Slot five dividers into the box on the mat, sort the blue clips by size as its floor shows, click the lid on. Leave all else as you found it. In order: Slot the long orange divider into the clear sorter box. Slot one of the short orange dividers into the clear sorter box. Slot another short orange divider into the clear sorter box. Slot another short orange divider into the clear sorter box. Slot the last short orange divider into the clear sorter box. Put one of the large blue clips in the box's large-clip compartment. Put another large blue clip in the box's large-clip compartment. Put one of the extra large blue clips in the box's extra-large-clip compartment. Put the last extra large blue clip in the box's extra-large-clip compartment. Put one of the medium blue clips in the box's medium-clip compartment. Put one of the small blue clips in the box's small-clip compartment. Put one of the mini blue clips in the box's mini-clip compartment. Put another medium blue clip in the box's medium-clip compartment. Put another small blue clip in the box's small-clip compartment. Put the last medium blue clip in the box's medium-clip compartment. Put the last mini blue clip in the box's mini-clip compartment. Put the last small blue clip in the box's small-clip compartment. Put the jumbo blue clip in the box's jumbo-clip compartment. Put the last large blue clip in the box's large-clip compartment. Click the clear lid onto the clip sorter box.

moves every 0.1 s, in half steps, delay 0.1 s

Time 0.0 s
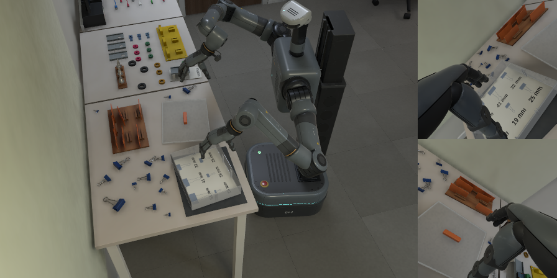C548 R480792606500600500400500496096t517487622i529606624m506607625r482607621e515762695 L503806511500600499600500504096t517513622i529394623m506393625r482393621e596815499

hold
R500498500 L500498500
R500492500e500492500 L500492500e500492500
R500484500e500484500 L500484500e500484500
R502476501e500476500 L500476500e500476500
R502470501e500470500 L502470501e500470500
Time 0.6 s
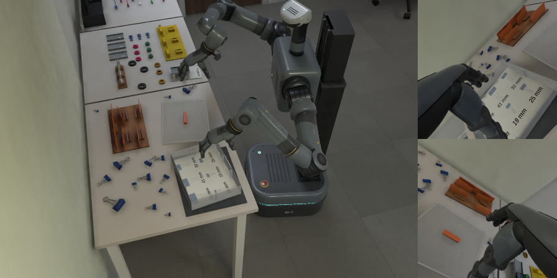C548 R480790606500600500400500496096t517487622i529606624m506607625r482607621e515759695 L503803511500600499600500504096t517513622i529394623m506393625r482393621e596812499

R500462500e500464500 L502462501e500464500
R500456500e500460500 L500456500e498458499
R500450500e501456498 L500450500e496454498
R500454500e501456498 L500454500e498456499
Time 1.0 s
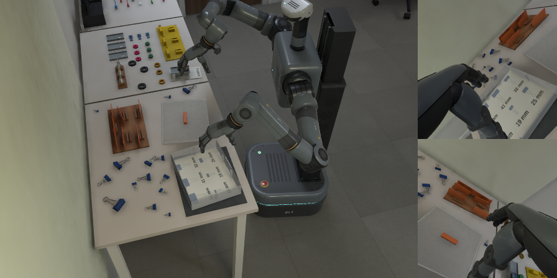C548 R480781606500600500400500496096t517487622i529606624m506607625r482607621e515751694 L503794511500600499600500504096t517513622i529394623m506393625r482393621e595803498

R502456501e500458500 L500456500e498458499
R500460500e500458500 L500460500e500460500
R500460500e500458500 L500460500e500460500
R500460500e500460500 L500460500e500460500
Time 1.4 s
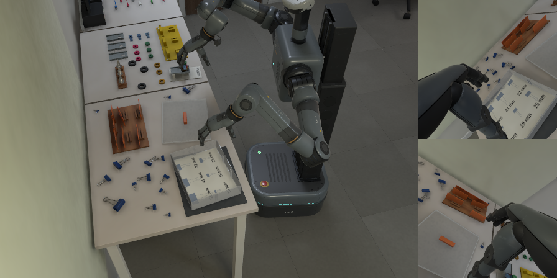C548 R480772606500600500400500496096t517487622i529606624m506607625r482607621e515741694 L503785511500600499600500504096t517513622i529394623m506393625r482393621e595794498

R500458500e500460500 L502458501e500458500
R500460500e500460500 L501460503e502460501
R502458501e500458500 L499458502e500458500
R502460501e499460502 L500460500e500460500
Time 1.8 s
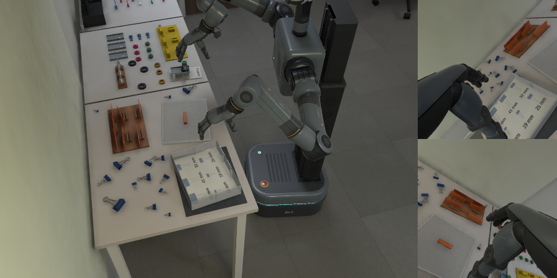C548 R480763606500600500400500496096t517487622i529606624m506607625r482607621e515732694 L503776512500600499600500504096t517513622i529394623m506393625r482393621e595785498

R499458502e500458500 L500458500e500458500
R499460502e500458500 L500460500e500458500
R500460500e500458500 L500460500e502460501
R500458500e500458500 L500458500e500458500
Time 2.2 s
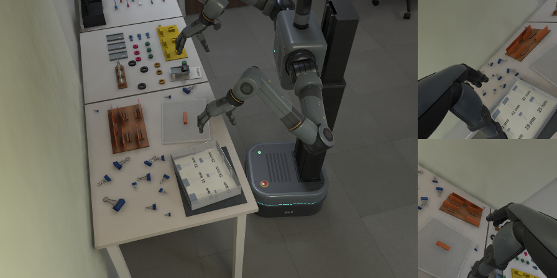C548 R480754606500600500400500496096t517487622i529606624m506607625r482607621e515723694 L503767511500600499600500504096t517513622i529394623m506393625r482393621e595776498

R500458500e500458500 L500458500e500458500
R500456500e500458500 L500456500e500458500
R500458500e500458500 L502458501e500458500
R500458500e500458500 L502456501e500458500
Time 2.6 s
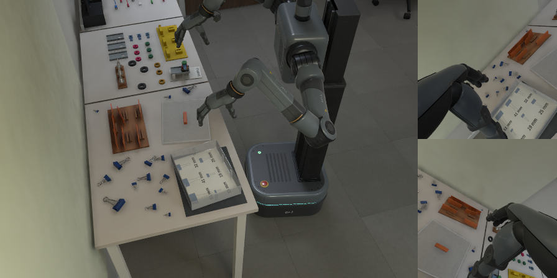C548 R480744606500600500400500496096t517487622i529606624m506607625r482607621e515714694 L503758511500600499600500504096t517513622i529394623m506393625r482393621e595767498

R502458501e500458500 L500460500e500460500
R502458501e500458500 L500458500e500458500
R500458500e500458500 L500458500e500458500
R500458500e500458500 L500456500e500458500
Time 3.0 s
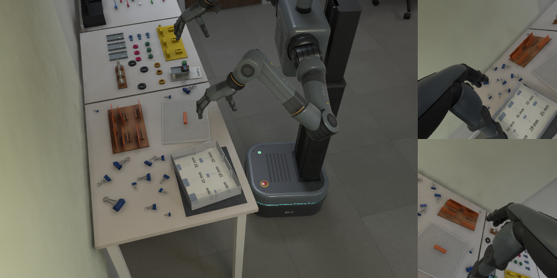C548 R480735606500600500400500496096t517487622i529606624m506607625r482607621e515705694 L503748511500600499600500504096t517513622i529394623m506393625r482393621e595758498

R500458500e500458500 L500458500e500458500
R500460500e500460500 L500460500e502460501
R500458500e500460500 L500460500e500458500
R500458500e500460500 L502458501e500460500
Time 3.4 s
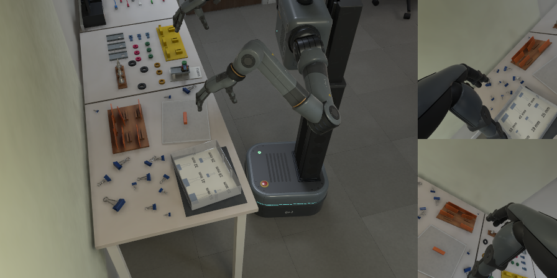C548 R480727606500600500400500496096t517487622i529606624m506607625r482607621e515698694 L503740511500600499600500504096t517513622i529394623m506393625r482393621e595751498

R500460500e500460500 L502458501e500460500
R502460501e500460500 L499460502e500460500
R502460501e500460500 L499460502e500460500
R499460502e500460500 L500460500e500460500
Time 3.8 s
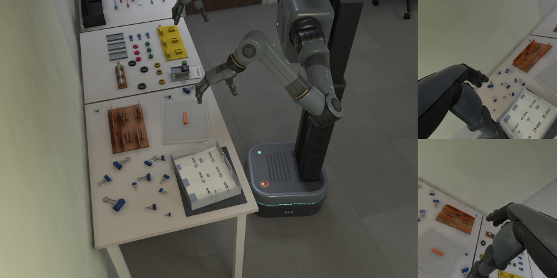C548 R480718606500600500400500496096t517487622i529606624m506607625r482607621e515690694 L503732511500600499600500504096t517513622i529394623m506393625r482393621e595742498

R499464502e499462502 L500464500e502462501
R500470500e499464502 L500470500e505466502
R500478500e499472502 L500478500e505474502
R500486500e499484502 L500486500e502486501
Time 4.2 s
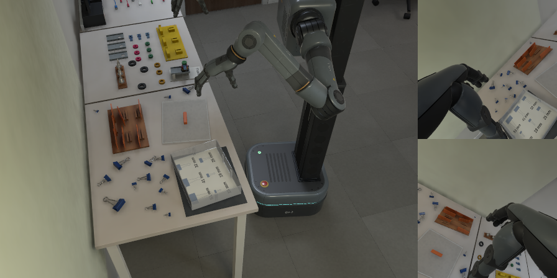C548 R480710606500600500400500496096t517487622i529606624m506607625r482607621e515680695 L503723511500600499600500504096t517513622i529394623m506393625r482393621e596733499

hold
hold
hold
hold
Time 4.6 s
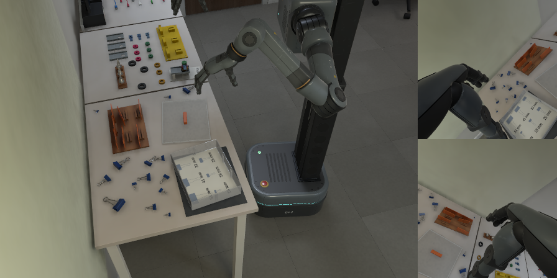C548 R480709606500600500400500496096t517487622i529606624m506607625r482607621e515679695 L503722511500600499600500504096t517513622i529394623m506393625r482393621e596732499

hold
L502498501 B500500503
B500500515
B500500533
R502498496 L502500496 B500500550
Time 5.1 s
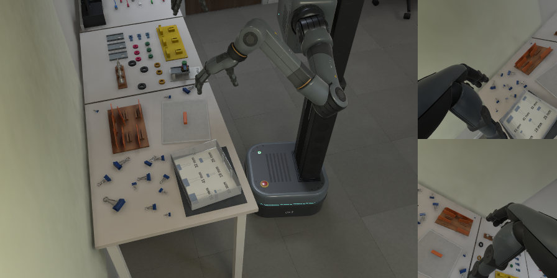C548 R481709604500600500400500494096t517487622i529606624m506607625r482607621e512679691 L506722509500600499600500506096t517513622i529394623m506393625r482393621e601732499

L505500494 B500500562
R506498492 B500500567
L503500497 B500500567
B500500561
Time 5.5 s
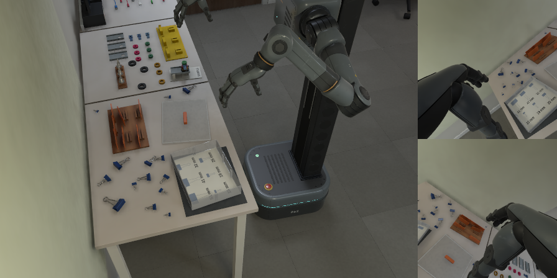C548 R487709580500600500403500475096t517487622i529606623m506607625r482607621e501679671 L529722492500600500597500524096t517513622i529394623m506393625r482393621e625732500

R498500505 B500500550
B500500536
L497498503 B500500518
R498500504 L497498503 B502500508
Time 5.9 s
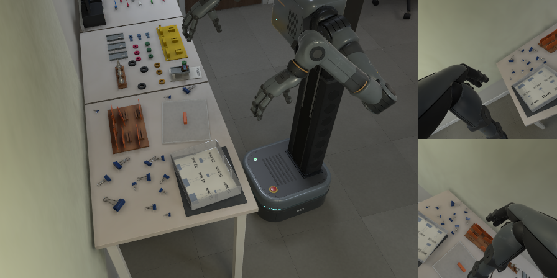C548 R494709564500600500407500462096t517487622i529606624m506607625r482607621e496679659 L548722483500600500593500537096t517513622i529394623m506393625r482393621e640732503

R496500505 L496498505 B508500511
B516500525
R495502498 L495502498 B525501541
R498502490 L498504490 B532502554
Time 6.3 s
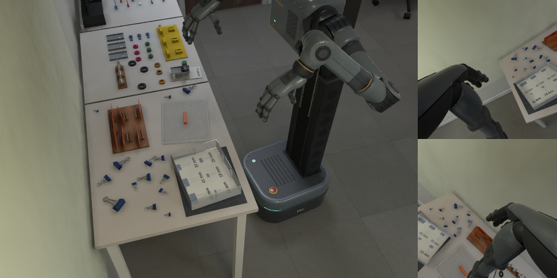C548 R493709559500600500409500458096t517487622i529606624m506607625r482607621e488679650 L551722480500600499591500542096t517513622i529394623m506393625r482393621e642732503

B537502562
B541503567
B545503572
L501498503 B547503575
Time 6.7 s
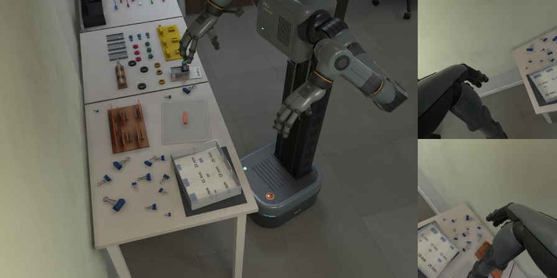C548 R493709529500600500419500441096t517487622i529606623m506607625r482607621e470679617 L565722463500600500581500559096t517513622i529394623m506393625r482393621e650732505

B546503574
L501502498 B544503572
R503500497 B542503568
B538502560
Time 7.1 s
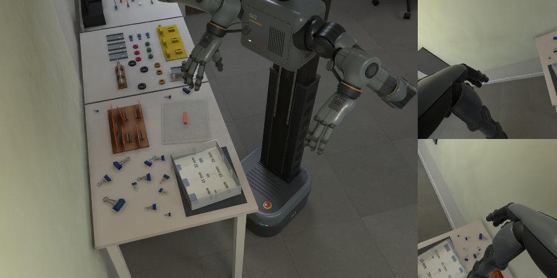C548 R498709501500600500433500426096t517487622i529606623m506607625r482607621e460679588 L582722451501600500568500573096t517513622i529394623m506393625r482393621e656732508

R503498503 B532502550
B525501539
L498496505 B517501527
B509501514
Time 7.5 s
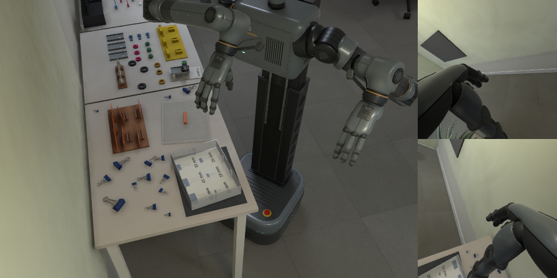C548 R507709477500600501446500416096t517487622i529606623m506607625r482607621e455679555 L598723442500600500554500584096t517513622i529394623m506393625r482393621e662732511

R499498508 L498496505
hold
hold
hold
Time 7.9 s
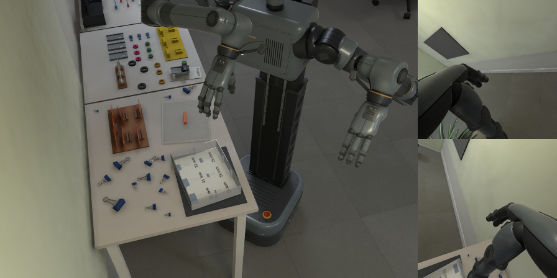C548 R508709476500600500447500415096t517487622i529606623m506607625r482607621e454679554 L599722442500600500553500585096t517513622i529394623m506393625r482393621e662732511

R499500497
hold
hold
hold
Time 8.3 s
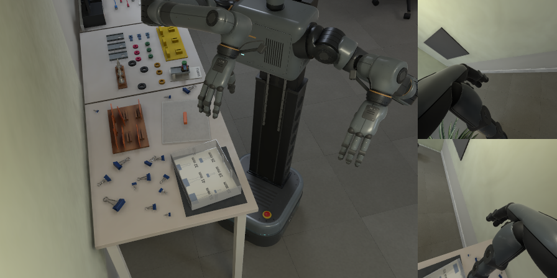C548 R508709476500600500447500415096t517487622i529606623m506607625r482607621e454679554 L599722442500600500553500585096t517513622i529394623m506393625r482393621e662732511

hold
hold
hold
R504504500500500496500
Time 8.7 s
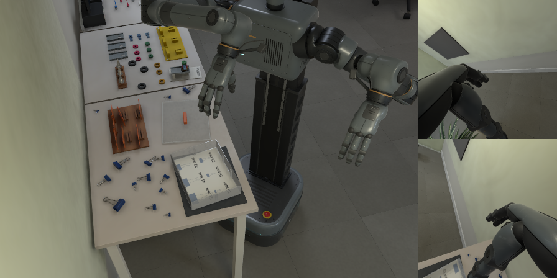C548 R508709476500600500447500415096t517487622i529606623m506607625r482607621e454679554 L599722442500600500553500585096t517513622i529394623m506393625r482393621e662732511

R514510502501498487500
R523516502501498478500
R533522504501498470500e486526502
R543524506501498459500e482532505
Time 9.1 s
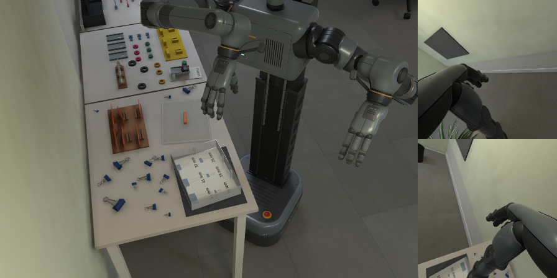C548 R512711477512599501449507414096t517487622i529606623m506607625r482607621e452683554 L599722442500600500553500585096t517513622i529394623m506393625r482393621e662732511

R551522508503500449500e480542506
R558516513505502441500e479548508
R563506516507504431500e474558514
R562492517510508421500e476566515
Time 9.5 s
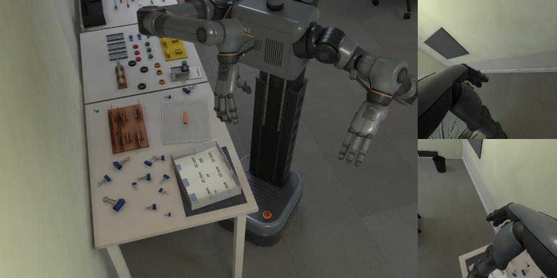C548 R526715479549587504455529415096t517487622i529606623m506607625r482607621e448693556 L599722442500600500553500585096t517513622i529394623m506393625r482393621e662732511

R558476517513514414500e476572520
R548456515519518405500e474574528
R530440511522524398500e478584534
R503426503529528392500e479588541
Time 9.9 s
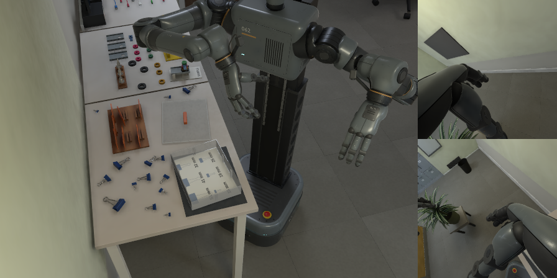C548 R539706482593538503477562425096t517487622i529606623m506607625r482607621e443709561 L599722442500600500553500585096t517513622i529394623m506393625r482393621e662732512

R471416496536532387500e481588551
R435416484540536382500e488592556
R398424473546538378500e493590563
R362448466552540376500e496584571
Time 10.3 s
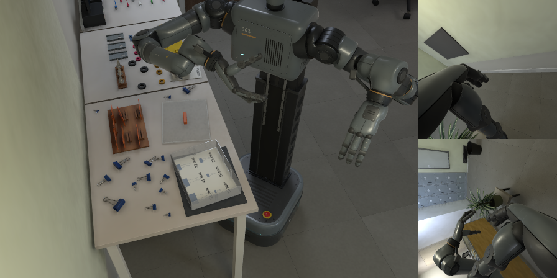C548 R530686479588459477524581447096t517487622i529606623m506607625r482607621e440727573 L599722442500600500553500585096t517513622i529394623m506393625r482393621e662732511

R329476464555540373500e502580578
R306512467556542372500e509578583
R291556476558544372500e515572588
R289598490557544374500
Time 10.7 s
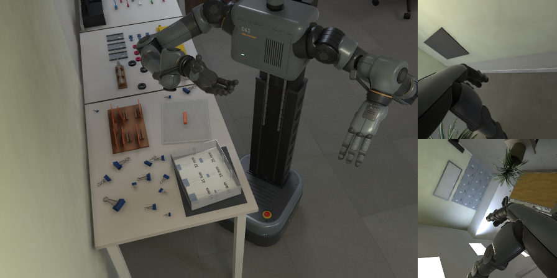C548 R496681471526426438571558461096t517487622i529606623m506607625r482607621e440739586 L599722442500600500553500585096t517513622i529394623m506393625r482393621e662732511

R298636509556544376500
R314670532556546381500e528546594
R341692555555548384500e530536593
R372704578555548389500e535530588
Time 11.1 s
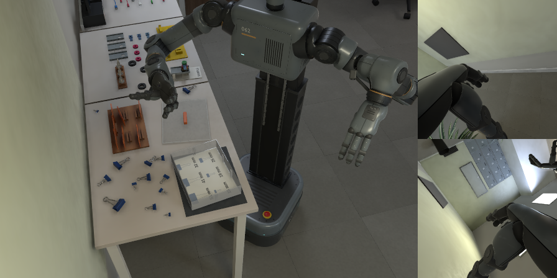C548 R446716472445483419583496444096t517487622i529606623m506607625r482607621e446752611 L599722442500600500553500585096t517513622i529394623m506393625r482393621e662732511

R398694603551552398500
R419668621546554409500e536514580
R437636629542552418500e533506572
R456610627538550425500e530500560
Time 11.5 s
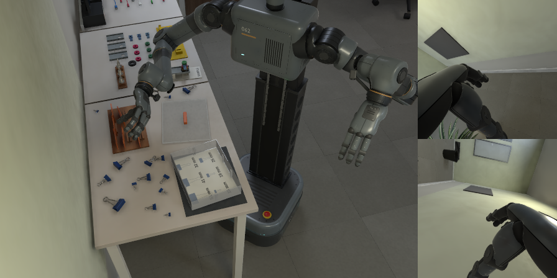C548 R424757496434556450543474414096t517487622i529606623m506607625r482607621e453755628 L599722442500600500553500585096t517513622i529394623m506393625r482393621e662732511

R474584611531550426500e520494544
R486558588521548428500e509492528
R494538566516546437500e500490515
R498524548513542447500e495490506
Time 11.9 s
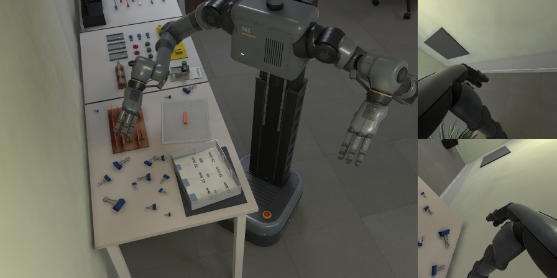C548 R420775519463592484498482402096t517487622i529606623m506607625r482607621e456754635 L599722442500600500553500585096t517513622i529394623m506393625r482393621e662732511

R502514538510536454500e496490505
R503510532508530464500e498492505
R503506528508524473500e497494503
R504504520505516480500e498496504
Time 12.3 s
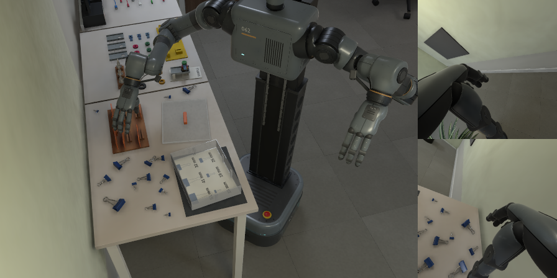C548 R422778527492600497469495405096t517487622i529606623m506607625r482607621e455752637 L599722442500600500553500585096t517513622i529394623m506393625r482393621e662732511

R503502512504510486500
hold
R500498500501502498500
hold
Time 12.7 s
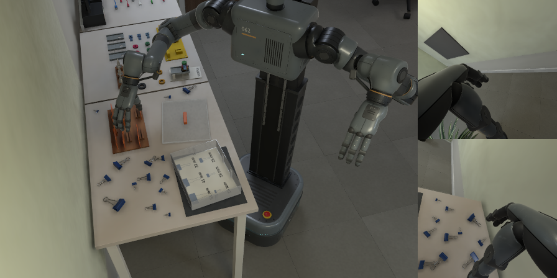C548 R422779530500600500463500407096t517487622i529606623m506607625r482607621e455752637 L599722442500600500553500585096t517513622i529394623m506393625r482393621e662732511

hold
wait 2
Rr501494501
Rr503467498
Rr505439475
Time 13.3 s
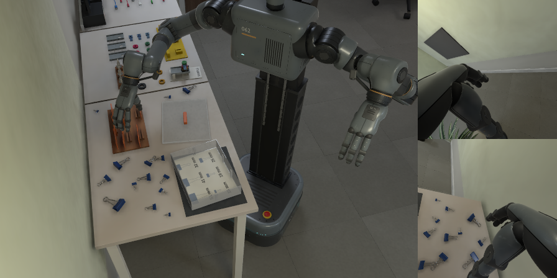C548 R422779530500600500462500407096t517487622i529606623m506607625r483597622e455752637 L599722442500600500553500585096t517513622i529394623m506393625r482393621e662732511

Rr504444454
Rr502467450
Rr500491471
hold
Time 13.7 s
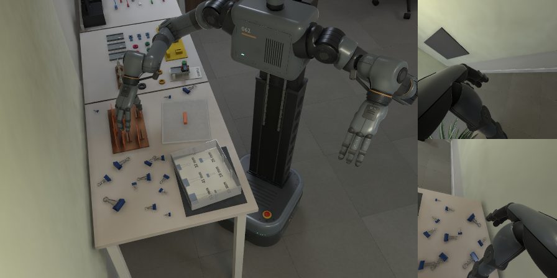C548 R422779530500600500462500407096t517487622i529606623m506607625r487541575e455752637 L599722442500600500553500585096t517513622i529394623m506393625r482393621e662732511

Rr500500495
R495506506500502500500t500505501i500496501m500495500
R487516518500508500500t500510502i499490501m500489500
R477526531500516500500t500513502i499489501m500488500
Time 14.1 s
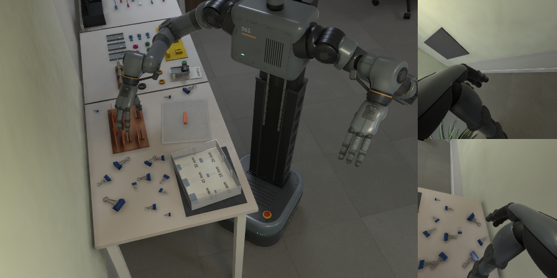C548 R421780531500600500460500408095t517490623i529601625m506602625r487540567e456752638 L599722442500600500553500585096t517513622i529394623m506393625r482393621e662732511

R468534542500522500500t500512501i499488500m500488500
R464538550499524502500i499489500m500488500
R463540552499524502500i499488500m500488500
R462542549500524500500i499488500m500488500
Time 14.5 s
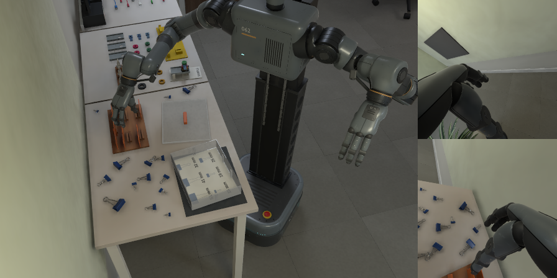C548 R414788541500600500445499417066t517504626i527586625m506587625r487540567e463754644 L599722442500600500553500585096t517513622i529394623m506393625r482393621e662732511

R463542547500526500500t500502498i499488500m500488500
R462540549502526501500t500508499i499488500m500488500
R464540550502524501500t500510500i499488500m500488500
R464540550500524500500t500511500i499487500m500488500
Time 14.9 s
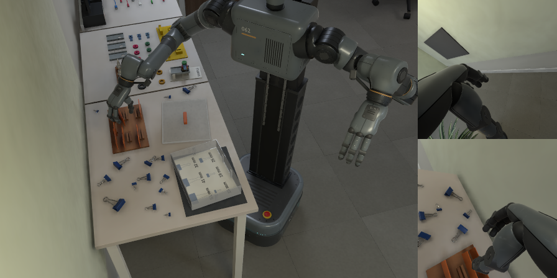C548 R406796550500600500432500427049t517508624i526573625m506574625r487540567e467757646 L599722442500600500553500585096t517513622i529394623m506393625r482393621e662732511

R464542550500526500500t500511500i499494500m500495500
R462540549501526503500t500511500i500495500m500495500
R462540549501524503500t500511500m500496500
R464540550500524500500t500512500
